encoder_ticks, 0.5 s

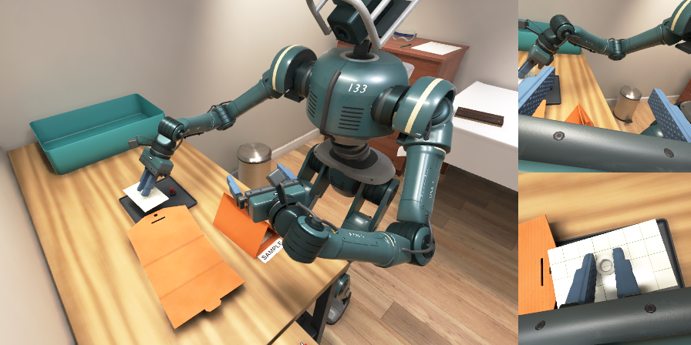R joints 34 42 -25 97 -145 76 25, 592 -326 79, 62 -1 -78, -2 -100 0, 21. L joints 47 22 -26 85 -57 88 -62, 452 36 265, -35 -93 -7, -94 35 -3, 110. Torso joints 378. Base. Camera 791 403 658, -54 -58 -61, -72 69 -1
2436,2525,1763,3155,404,2908,2337,21,2583,2294,1749,3012,1399,3045,1340,110,378,0,0,2048

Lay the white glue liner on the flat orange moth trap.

2495,2496,1719,3123,538,2878,2136,17,2583,2294,1749,3012,1399,3045,1340,110,378,0,0,2048
